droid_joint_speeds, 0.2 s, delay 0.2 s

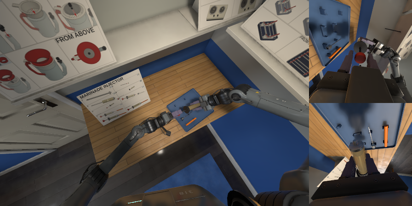R joints 71 70 -106 98 -36 16 9, 427 -316 148, 11 54 -83, -94 -23 -27, 32. L joints 9 10 -51 87 -23 -1 101, 388 -193 171, 30 -94 -19, 7 -17 98, 44. Torso joints 786. Base. Head -9 69. Camera 215 -8 873, 36 -5 -93, -15 -99 0

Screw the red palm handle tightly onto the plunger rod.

[-0.01, 0.02, 0.00, 0.00, 0.02, 0.01, -0.01, 1.00, -0.02, -0.03, 0.04, 0.01, -0.04, -0.04, 0.18, 0.53, 0.000, 0.000, 0.000, 0.00, 0.00, 0.00]
